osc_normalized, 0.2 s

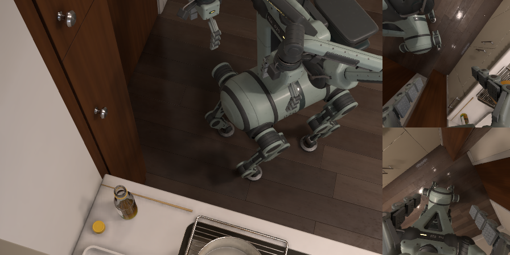R 407 -20 640, 0 0 -100, 0 -100 0, 116. L 318 255 626, 0 0 -100, 0 100 0, 116. Camera 856 737 1762, -21 -39 -90, -88 47 0

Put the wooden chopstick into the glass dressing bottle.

[0.000, 0.000, 0.000, 0.000, 0.000, 0.000, -1.00, 0.000, 0.000, 0.000, 0.000, 0.000, 0.000, -1.00]
